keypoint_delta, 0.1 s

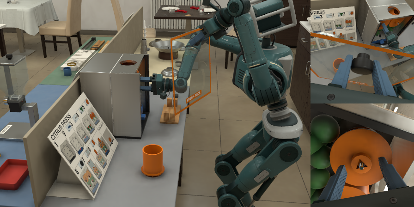R -88 667 1694, -99 0 12, -6 -86 -50, 58. L 147 361 1340, -60 67 44, 59 1 81, 35. Base. Camera 1685, 0 41 91, 100 1 0

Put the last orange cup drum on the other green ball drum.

R531492495502504501499504502 L501499500479499472520499529 B500500500
